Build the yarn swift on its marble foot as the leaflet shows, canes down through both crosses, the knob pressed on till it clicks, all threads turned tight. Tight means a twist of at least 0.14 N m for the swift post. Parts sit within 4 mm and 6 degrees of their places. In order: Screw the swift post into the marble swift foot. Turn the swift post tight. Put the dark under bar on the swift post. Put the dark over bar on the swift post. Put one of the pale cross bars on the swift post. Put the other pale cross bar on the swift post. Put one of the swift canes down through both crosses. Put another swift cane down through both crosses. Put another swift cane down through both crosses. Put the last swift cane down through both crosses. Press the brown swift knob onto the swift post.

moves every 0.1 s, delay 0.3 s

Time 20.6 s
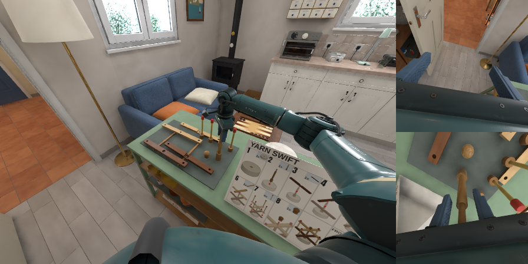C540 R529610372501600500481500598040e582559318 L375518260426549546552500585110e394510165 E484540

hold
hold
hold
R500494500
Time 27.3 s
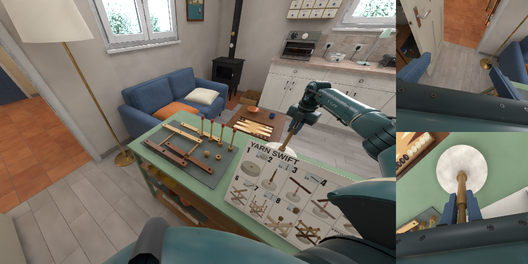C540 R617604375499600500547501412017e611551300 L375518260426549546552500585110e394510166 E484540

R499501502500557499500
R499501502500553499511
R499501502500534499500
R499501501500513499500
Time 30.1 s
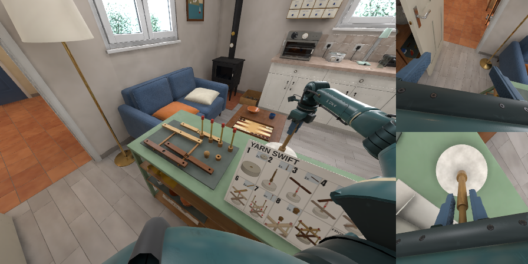C540 R616605375500600500586500551028e611550301 L375518260426549546552500585110e394510165 E484540

R500500500499447501500
R500500500499447501500
R500500500500446500500
R501500500500446500500
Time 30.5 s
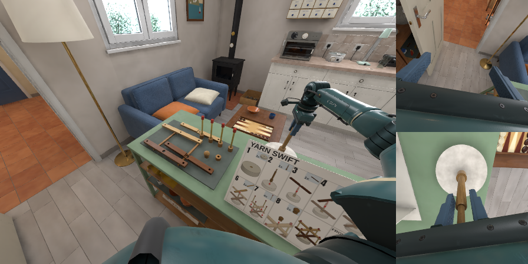C540 R617605376500600500524500597028e611550300 L375518260426549546552500585110e394510165 E484540

R500500500499447500500
R499500500499446500500
R500500500500450500500
R501500500500469501500
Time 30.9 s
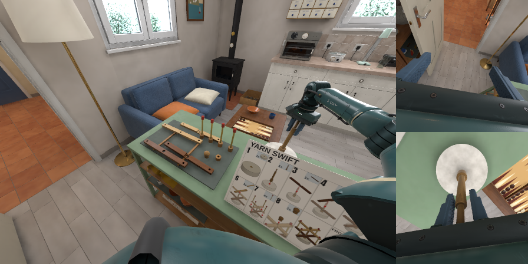C540 R617605376500600500448500586028e611549300 L375518260426549546552500585110e394510165 E484540

hold
R500500500500498500500
R500500500500500500472
hold
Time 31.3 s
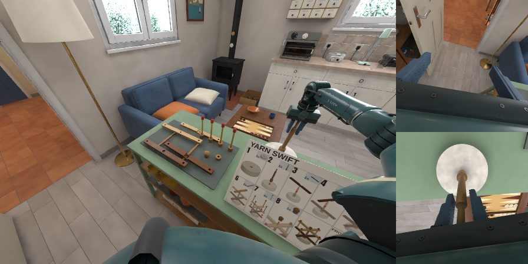C540 R617605376500600500410500544028e611549301 L375518260426549546552500585110e394510165 E484540

hold
hold
R499500500500504499500
R499500500500523499500
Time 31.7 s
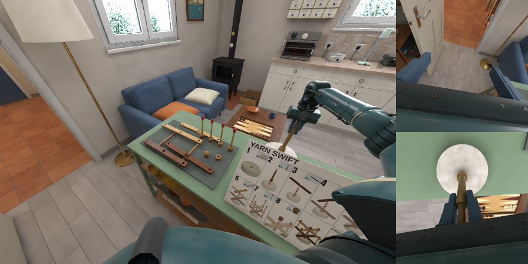C540 R617605376500600500410500544017e611549301 L375518260426549546552500585110e394510165 E484540

R500500500500544499500
R499500500500554499500
R499500501500556499500
R499500501500557499500
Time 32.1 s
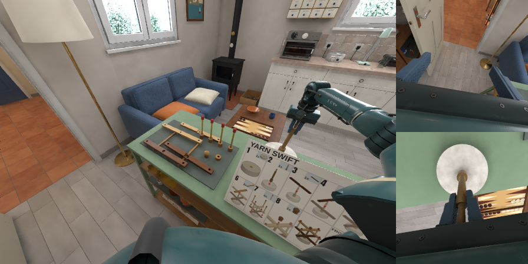C540 R617605375500600500422500563017e611549300 L375518260426549546552500585110e394510165 E484540

R499500501500556499500
R499500501500556499500
R499500502500556499500
R499500502500557499500
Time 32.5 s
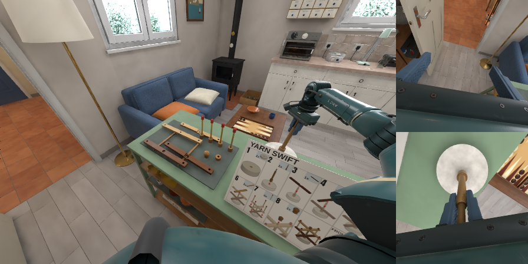C540 R617605375499600500483500599017e611550301 L375518260426549546552500585110e394510166 E484540

R499500502500556499500
R499500503500557499500
R499500503500556499500
R499500503500557499500
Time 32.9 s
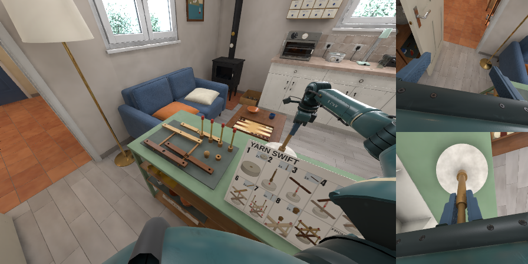C540 R617605375499600500569500572017e611550300 L375518260426549546552500585110e394510166 E484540

R500500503501557499500
R500500503501556499500
R500500503501556499500e500498501
R501500503501557498500
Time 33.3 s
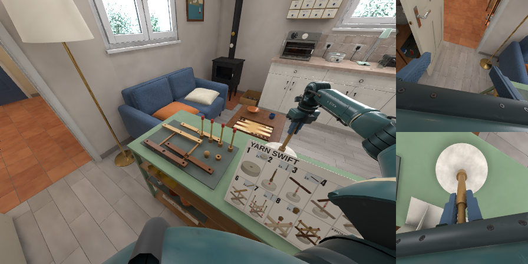C540 R617605375499600499600501497017e611551301 L375518260426549546552500585110e394510166 E484540

R501500503501557498500
R501500503501556498500
R501500503500556498500
R502500502500557498500
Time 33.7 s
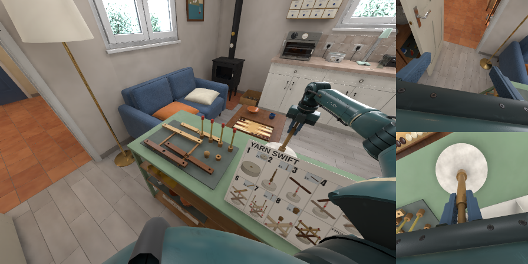C540 R616605375499600500573501432017e611551300 L375518260426549546552500585110e394510166 E484540

R502500502500557498500
R502499502500557499500
R501499501500556499500
R501499501500557499500
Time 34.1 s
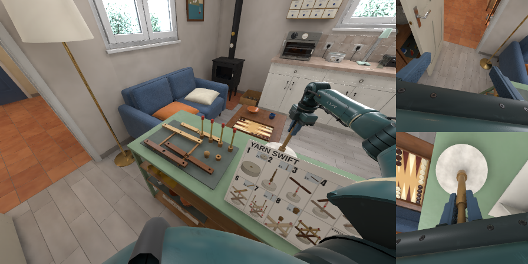C540 R616605375499600500489500401017e611551300 L375518260426549546552500585110e394510166 E484540

R501499501500553499511
R501499501500533499500
hold
R500500500500502500500
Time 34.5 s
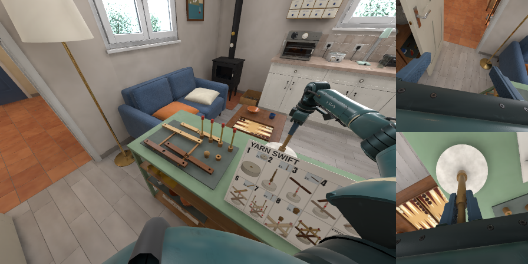C540 R616605375500600500419500441017e610552300 L375518260426549546552500585110e394510165 E484540

hold
hold
hold
R500500500500477500500
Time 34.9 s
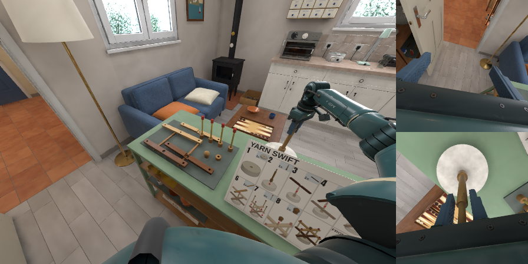C540 R617605376500600500409500458028e610552301 L375518260426549546552500585110e394510165 E484540

R500500500500454500500
R500500500500444500500
R500500500499444500500
R500500500499443500500
R500500500499443501500
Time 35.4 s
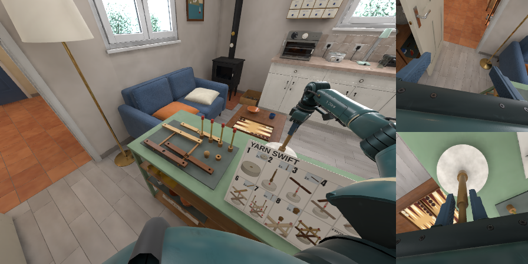C540 R617605376500600500428500431028e610552300 L375518260426549546552500585110e394510165 E484540

R500500500500444501500
R500500500500444500500
R500500500500444500500
R500500500499443500500
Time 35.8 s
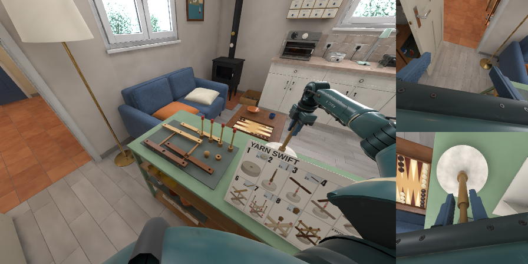C540 R617605376500600500502500400028e610551301 L375518260426549546552500585110e394510165 E484540

R500500500499444500500
R500500500500443501500
R500500500500443501500
R500500500500444500500
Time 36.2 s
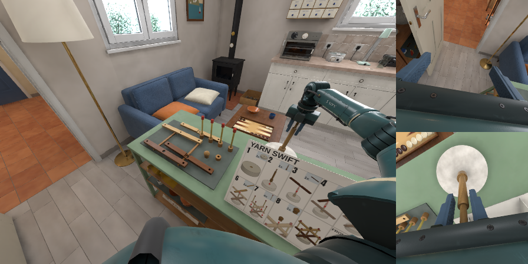C540 R617605376500600500575500434028e610551301 L375518260426549546552500585110e394510165 E484540

R500500500500444500500
R500500500499444501500
R500500500499444501500
R500500500500443500500
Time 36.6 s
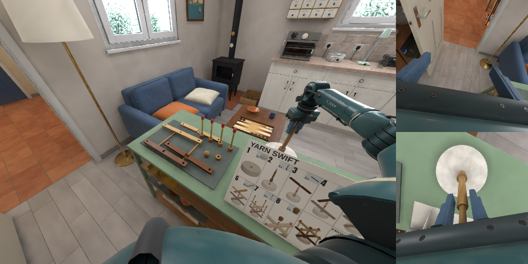C540 R617605376500600500600500501028e611551301 L375518260426549546552500585110e394510165 E484540

R500500500500443500500
R501500500499444500500
R500500500499444501500
R500500500500444501500
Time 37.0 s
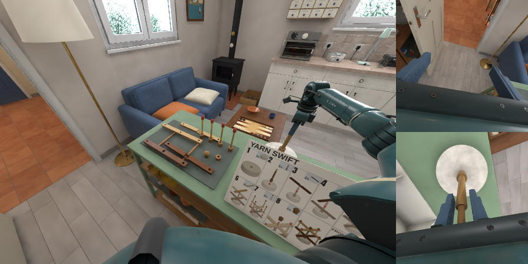C540 R617605376500600500559500581028e611550300 L375518260426549546552500585110e394510165 E484540

R500500500500443501500
R500500500500443500500
R500500500499443500500
R500500500499447500500
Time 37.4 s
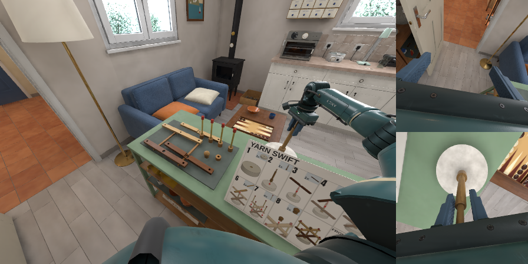C540 R617605376500600500491500600028e611550301 L375518260426549546552500585110e394510165 E484540

R500500500500466500500
hold
hold
R500500500500500500472
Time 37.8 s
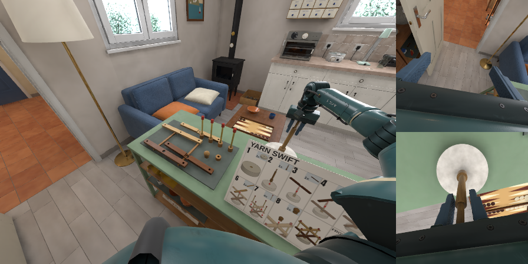C540 R617605376500600500415500553028e610550301 L375518260426549546552500585110e394510165 E484540

hold
hold
hold
R499500500499504500500
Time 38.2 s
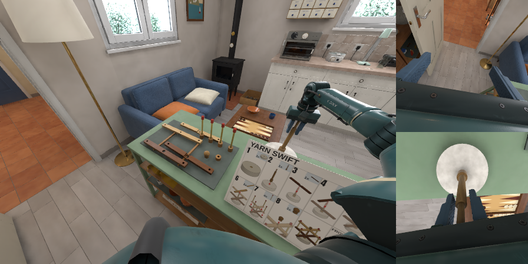C540 R617605376500600500410500544022e611550300 L375518260426549546552500585110e394510165 E484540

R499500500500523500500
R499500500500544500500
R499500500500555499500
R499500500500556499500
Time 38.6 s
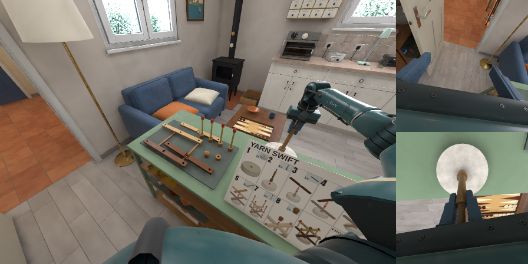C540 R617605376500600500411500545017e611550300 L375518260426549546552500585110e394510165 E484540

R499500501500556499500
R499500501500557499500
R499500501500556499500e499498502
R499500501500557499500
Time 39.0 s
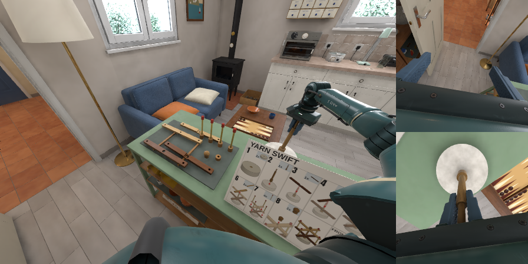C540 R617605375500600500463500593017e611550300 L375518260426549546552500585110e394510165 E484540

R499500502500557499500
R499500502500557499500
R499500503500557499500
R499500503501556499500
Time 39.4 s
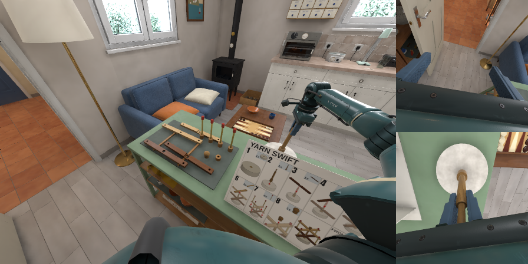C540 R617605375500600500543500590017e611550300 L375518260426549546552500585110e394510165 E484540

R499500503501556499500
R500500503501557499500
R500500503501557499500
R500500503501556499500
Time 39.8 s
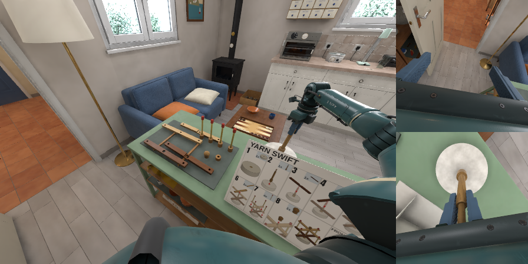C540 R617605375500600500596501529017e611550301 L375518260426549546552500585110e394510166 E484540

R501500503501556498500
R501500503501556498500
R501500503501557498500
R501500503500557498500
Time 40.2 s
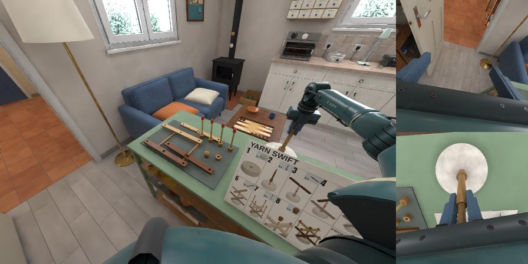C540 R616605375499600500586501449017e611551300 L375518260426549546552500585110e394510166 E484540

R502500502500557499500
R502500502500556499500
R502500502500556498500
R502500501500557498500
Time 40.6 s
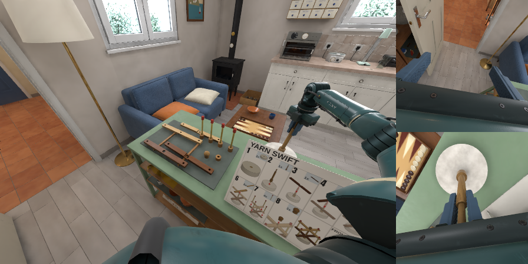C540 R616605375499600500520500402017e611552300 L375518260426549546552500585110e394510166 E484540

R501500501500557499500
R501500501500553499511e500497500
R501500501500534499500
hold
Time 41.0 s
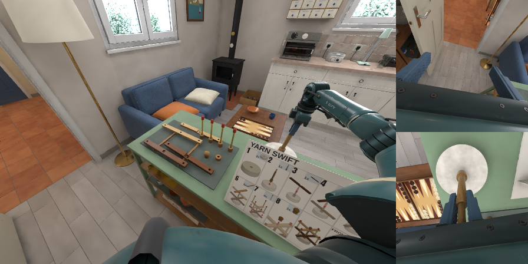C540 R616605375500600500442500419017e610552300 L375518260426549546552500585110e394510165 E484540

hold
R500500500500500500500
hold
hold
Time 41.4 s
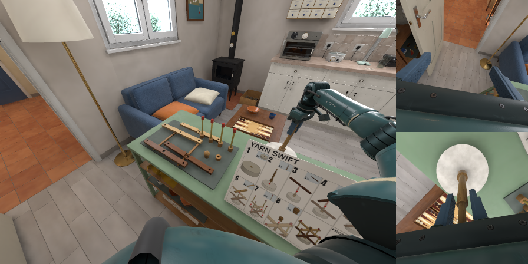C540 R617605376500600500409500458028e610551301 L375517260426549546552500585110e394510165 E484540

R500500499500477500500
R500500499500454500500
R501500500500444500500
R500500500499444500500
R500500500499444500500
R500500500500443501500
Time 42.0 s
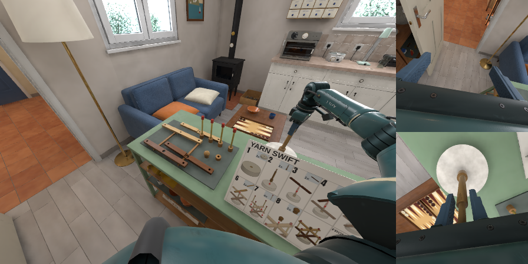C540 R617605375500600500428500431028e611551300 L375518260426549546552500585110e394510165 E484540

R500500500500443501500
R500500500500443500500
R500500501500444500500
R500500500499444500500
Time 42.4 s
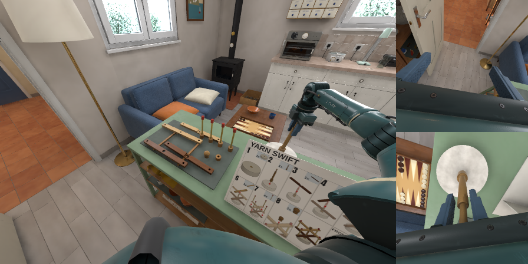C540 R617605375500600500502500400028e611551300 L375518260426549546552500585110e394510165 E484540

R500500500499444500500
R500500500500444501500
R500500500500444501500
R501500500500443500500
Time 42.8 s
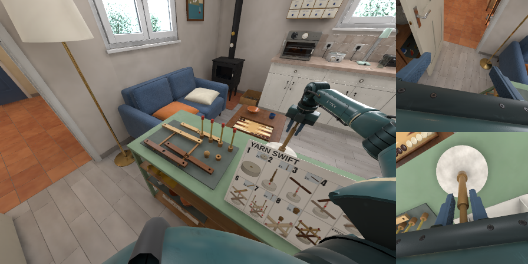C540 R617605376500600500575500434028e611550301 L375518260426549546552500585110e394510165 E484540

R500500500500443500500
R500500500499443500500
R500500500499444500500
R500500500500444501500
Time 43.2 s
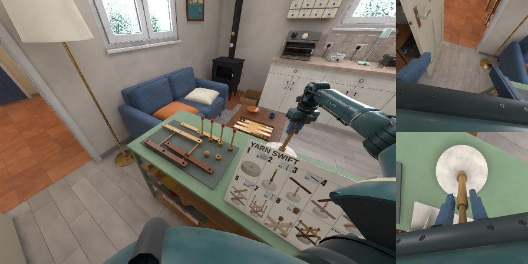C540 R617605376500600500599500511028e611550300 L375518260426549546552500585110e394510165 E484540

R500500500500444501500
R500500500499444500500
R499500500499443500500
R500500500499444501500
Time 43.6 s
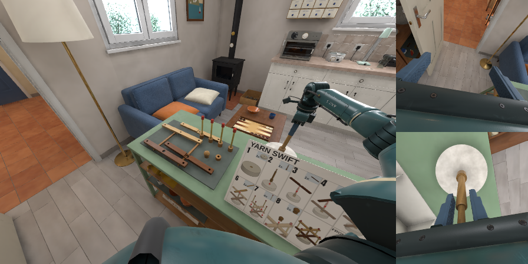C540 R617605376500600500559500581028e611550300 L375518260426549546552500585110e394510165 E484540

R500500500500443501500
R500500500500444501500
R500500500500444500500
R500500500499447500500
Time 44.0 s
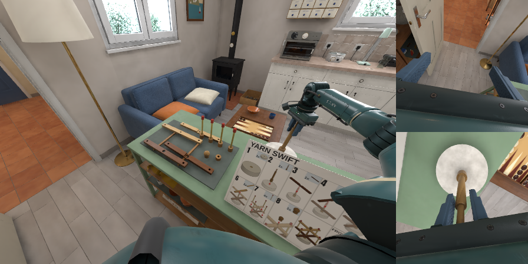C540 R617605375500600500480500598028e611550301 L375518260426549546552500585110e394510165 E484540

R500500500499467500500
R500500500500488500500
hold
R501500500500500500472
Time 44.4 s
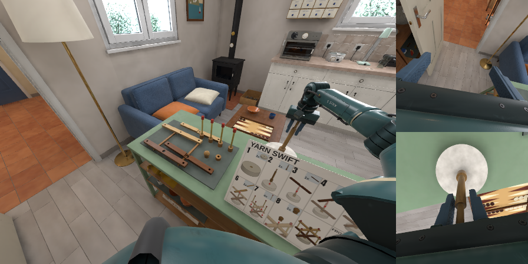C540 R617605376500600500420500560028e611549301 L375518260426549546552500585110e394510165 E484540

hold
R500500500
hold
hold
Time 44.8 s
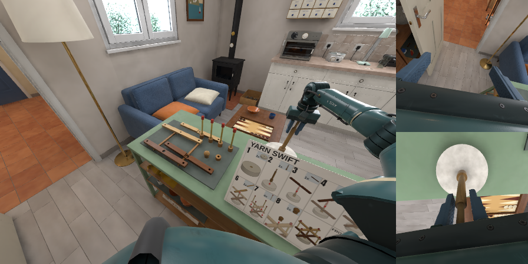C540 R617605376500600500410500544027e611549301 L375518260426549546552500585110e394510165 E484540

hold
R499500500500504500500
R499500500500522500500
R499500500500542499500
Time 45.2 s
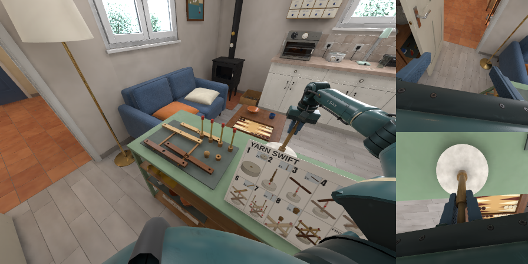C540 R617605376500600500410500544017e611549301 L375517260426549546552500585110e394510165 E484540

R499500500500553499500
R499500500500555499500
R499500500500555499500
R499500501500556499500
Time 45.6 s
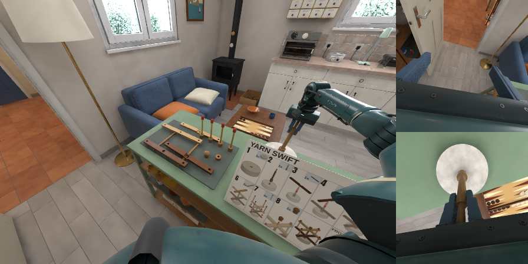C540 R617605376499600500435500576017e611549301 L375517260426549546552500585110e394510165 E484540

R498500501500556499500
R498500501500556499500
R498500502500555499500
R498500502500554499500
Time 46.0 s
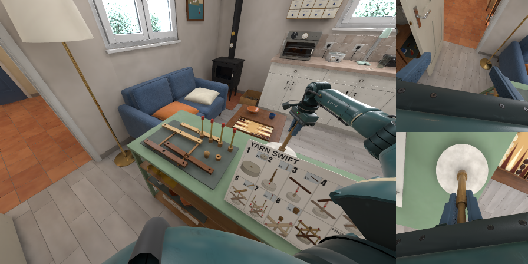C540 R617605375499600500511500599017e611550300 L375517260426549546552500585110e394510166 E484540

R498500503500555499500
R499500503500555499500
R499500503501556499500
R499500503501555499500e500497501
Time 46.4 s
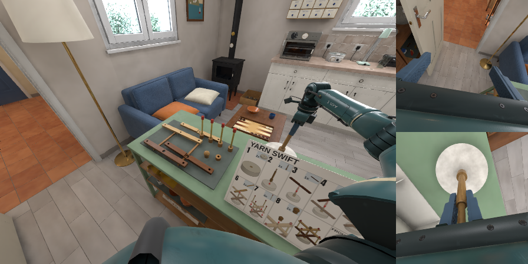C540 R617605375500600500579500562017e611550300 L375517260426549546552500585110e394510166 E484540

R500500504501555499500
R500500504501555499500
R500500504501556499500
R501500504501556498500
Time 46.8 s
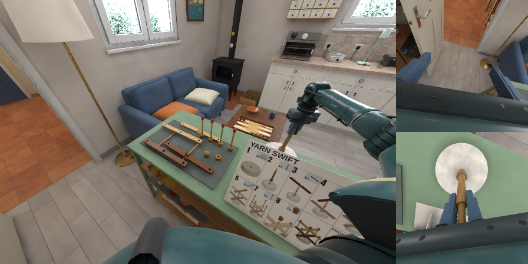C540 R617605375499600499599501486017e611550300 L375518260426549546552500585110e394510166 E484540

R501500503501555498500
R501500503501553498500
R501500502500534499500
hold
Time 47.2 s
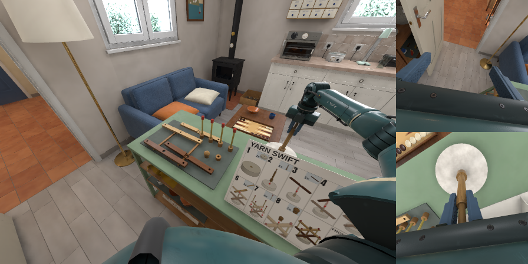C540 R616605375499600500559500419017e611551301 L375517260426549546552500585110e394510166 E484540

R499500501500503500500
hold
hold
R498500501500501500523
